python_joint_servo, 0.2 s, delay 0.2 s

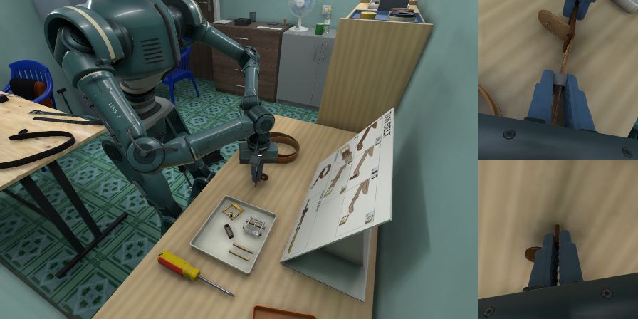R joints 46 20 -53 84 -133 101 112, 484 -113 40, -1 -1 -100, -91 -42 1, 5. L joints 53 35 -89 101 -134 28 13, 444 -20 32, 33 -68 -66, -90 -43 0, 13. Torso joints 434. Base. Camera 650 -655 568, -30 72 -63, 92 38 -1
right.servo_j([0.799, 0.344, -0.929, 1.468, -2.325, 1.758, 1.955])
right.gripper.move(0.005)
left.servo_j([0.924, 0.603, -1.556, 1.762, -2.341, 0.494, 0.218])
left.gripper.move(0.013)
torso.move(0.434)
base.move(0.000, 0.000, 0.000)

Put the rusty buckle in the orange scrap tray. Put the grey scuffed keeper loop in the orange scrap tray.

right.servo_j([0.814, 0.331, -0.930, 1.434, -2.324, 1.751, 1.941])
right.gripper.move(0.000)
left.servo_j([0.926, 0.604, -1.555, 1.765, -2.339, 0.497, 0.219])
left.gripper.move(0.000)
